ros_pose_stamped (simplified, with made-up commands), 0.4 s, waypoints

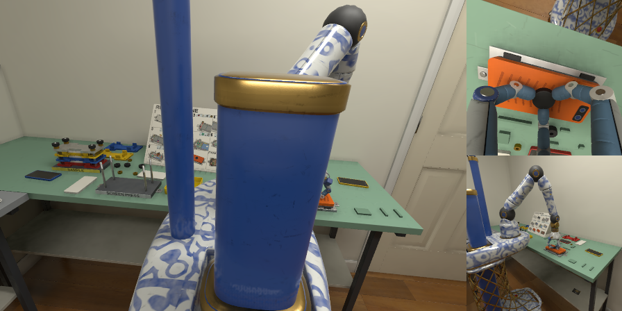R 334 -218 26, 0 0 -100, 25 97 0, 28, tips 0 -23 131, 19 10 130, -20 10 131. Base. Camera -432 29 504, 92 6 -40, 9 -100 5
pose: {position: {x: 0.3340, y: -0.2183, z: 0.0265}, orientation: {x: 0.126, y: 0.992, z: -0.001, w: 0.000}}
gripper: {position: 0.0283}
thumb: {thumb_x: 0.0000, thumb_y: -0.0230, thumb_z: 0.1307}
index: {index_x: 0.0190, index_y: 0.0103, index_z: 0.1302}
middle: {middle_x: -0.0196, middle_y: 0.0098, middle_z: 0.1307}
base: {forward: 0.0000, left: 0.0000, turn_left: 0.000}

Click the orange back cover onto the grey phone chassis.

pose: {position: {x: 0.3339, y: -0.2181, z: 0.0128}, orientation: {x: 0.126, y: 0.992, z: -0.001, w: -0.001}}
gripper: {position: 0.0136}
thumb: {thumb_x: 0.0000, thumb_y: -0.0165, thumb_z: 0.1280}
index: {index_x: 0.0093, index_y: 0.0050, index_z: 0.1253}
middle: {middle_x: -0.0096, middle_y: 0.0058, middle_z: 0.1267}
base: {forward: 0.0000, left: -0.0001, turn_left: 0.000}
